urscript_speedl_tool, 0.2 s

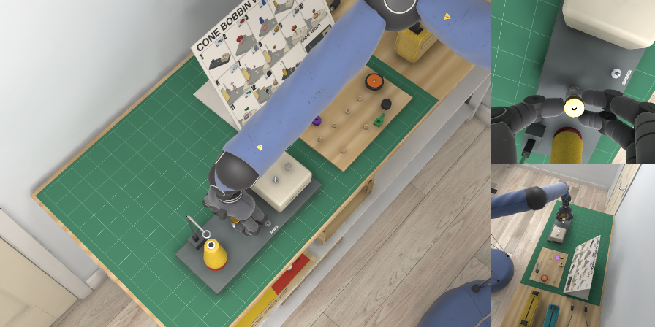R -109 1456 537, 0 100 1, 89 1 -46, 19, tips 0 -22 158, 15 20 160, -15 18 159. Base. Camera 2366, -5 90 43, 100 6 0

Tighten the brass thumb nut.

speedl(in_tool([-0.002, -0.001, 0.000, 0.00, -0.02, -2.01]), a=5)
rq_move(225)
set_thumb([0.000, 0.000, 0.000])
set_index([0.000, 0.000, 0.000])
set_middle([0.000, 0.000, 0.000])
set_base([0.000, 0.000, 0.00])
